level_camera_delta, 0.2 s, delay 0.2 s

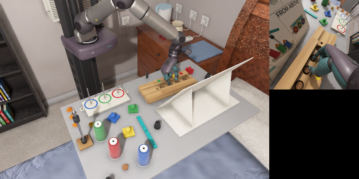R 211 706 828, 35 93 -8, -82 27 -50, 17, tips 15 25 124, 15 70 126, 6 43 74, -9 40 66, -21 39 60. Base. Camera 754, -1 68 73, 100 1 0

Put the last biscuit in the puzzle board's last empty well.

R499492500500500500499t500500500i500499499m500500500r500500500l500500500
